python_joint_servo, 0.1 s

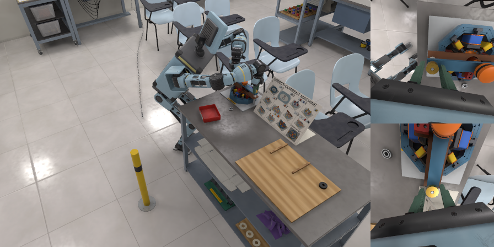R joints 140 11 -86 51 -84 104 -127, 655 -115 141, 0 0 -100, 20 98 0, 37. L joints 154 18 -93 102 116 -90 130, 447 25 140, 0 -1 -100, 74 -68 0, 37. Torso joints 251. Base. Camera 956 -1867 1395, -34 66 -67, 91 42 -4
right.servo_j([2.451, 0.199, -1.492, 0.897, -1.458, 1.819, -2.215])
right.gripper.move(0.037)
left.servo_j([2.682, 0.318, -1.631, 1.774, 2.031, -1.564, 2.269])
left.gripper.move(0.037)
torso.move(0.251)
base.move(0.000, 0.000, 0.000)

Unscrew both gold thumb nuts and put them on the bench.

right.servo_j([2.474, 0.199, -1.552, 0.892, -1.407, 1.791, -1.750])
left.servo_j([2.620, 0.320, -1.562, 1.776, 1.980, -1.618, 1.825])
